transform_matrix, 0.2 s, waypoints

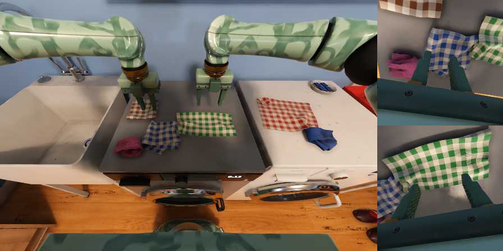R 539 -79 976, 0 1 -100, -1 -100 -1, 70. L 513 147 979, -1 -1 -100, -1 -100 1, 30. Base. Head 0 52. Camera 170 0 1297, 62 0 -78, 0 -100 0
right matrix: 1.000 -0.013 -0.002 0.539 -0.013 -1.000 0.007 -0.079 -0.002 -0.007 -1.000 0.976; gripper: 0.070
left matrix: 1.000 -0.011 -0.010 0.513 -0.011 -1.000 -0.012 0.147 -0.010 0.012 -1.000 0.979; gripper: 0.030
base: 0.000 0.000 0.000
head: 0.001 0.902

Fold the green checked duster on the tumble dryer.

right matrix: 1.000 -0.012 -0.003 0.538 -0.012 -1.000 0.007 -0.076 -0.003 -0.007 -1.000 0.959
head: 0.004 0.902
